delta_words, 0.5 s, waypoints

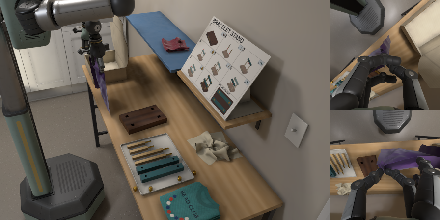R -303 814 1376, 6 100 1, -41 2 91, 1, tips 0 -12 145, 23 77 145, 0 6 145, -23 77 145. L -384 812 1557, 3 100 -1, 37 0 93, 1, tips 0 9 144, 23 18 115, 0 -9 146, -23 18 115. Base. Camera 1113, 2 61 79, 100 -3 0

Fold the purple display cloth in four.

R right 0 close 1t500507497i500500500m500491496r500500500 L close 1t500497499i500500500m500507497r500500500 B500500500
